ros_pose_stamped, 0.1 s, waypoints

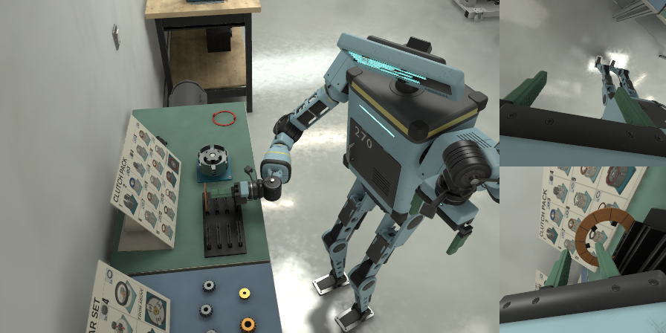R 590 -194 98, 94 -34 -1, -18 -47 -87, 40. L 275 408 446, 0 0 -100, 0 -100 0, 110. Base. Camera 879 732 1217, -29 -63 -71, -90 43 -1
right_pose: {position: {x: 0.5904, y: -0.1937, z: 0.0977}, orientation: {x: -0.546, y: 0.456, z: -0.659, w: 0.244}}
right_gripper: {position: 0.0400}
left_pose: {position: {x: 0.2753, y: 0.4080, z: 0.4460}, orientation: {x: -1.000, y: -0.001, z: 0.000, w: 0.000}}
left_gripper: {position: 0.1100}
base: {forward: 0.0000, left: 0.0000, turn_left: 0.000}

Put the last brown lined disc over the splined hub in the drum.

right_pose: {position: {x: 0.5910, y: -0.1931, z: 0.0967}, orientation: {x: -0.544, y: 0.454, z: -0.662, w: 0.245}}
left_pose: {position: {x: 0.2760, y: 0.4085, z: 0.4465}, orientation: {x: -1.000, y: -0.001, z: -0.001, w: 0.000}}
base: {forward: -0.0001, left: 0.0004, turn_left: 0.000}
